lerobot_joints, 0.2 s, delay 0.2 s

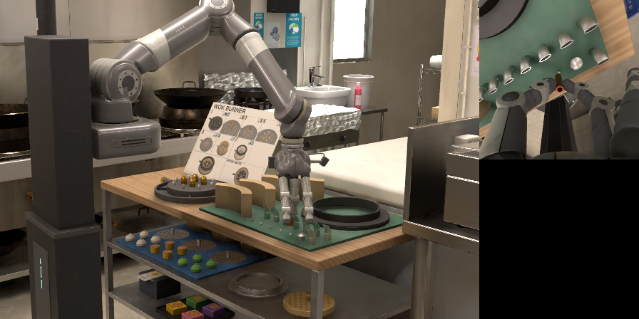R joints -12 60 -55 115 54 54 21, 454 -275 82, -2 -4 -100, -50 -87 5, 6, tips 0 -15 175, 30 114 166, 0 14 177, -30 114 165. Torso joints 888. Camera -743 -1751 632, 56 80 -21, 82 -57 1
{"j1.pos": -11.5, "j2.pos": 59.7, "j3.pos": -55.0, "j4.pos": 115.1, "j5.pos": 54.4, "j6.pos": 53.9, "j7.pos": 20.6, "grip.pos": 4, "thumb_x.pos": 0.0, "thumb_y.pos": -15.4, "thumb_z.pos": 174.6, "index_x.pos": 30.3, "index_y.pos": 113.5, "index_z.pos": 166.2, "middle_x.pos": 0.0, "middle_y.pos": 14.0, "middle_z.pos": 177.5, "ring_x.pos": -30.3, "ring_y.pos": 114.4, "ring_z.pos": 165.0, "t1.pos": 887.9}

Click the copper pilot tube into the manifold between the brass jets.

{"j1.pos": -25.5, "j2.pos": 52.0, "j3.pos": -61.5, "j4.pos": 122.0, "j5.pos": 47.8, "j6.pos": 55.6, "j7.pos": 25.0, "grip.pos": 0, "thumb_x.pos": 0.0, "thumb_y.pos": 6.1, "thumb_z.pos": 163.7, "index_x.pos": 30.3, "index_y.pos": 102.3, "index_z.pos": 173.2, "middle_x.pos": 0.0, "middle_y.pos": -20.5, "middle_z.pos": 157.9, "ring_x.pos": -30.3, "ring_y.pos": 101.3, "ring_z.pos": 173.4, "t1.pos": 887.8}
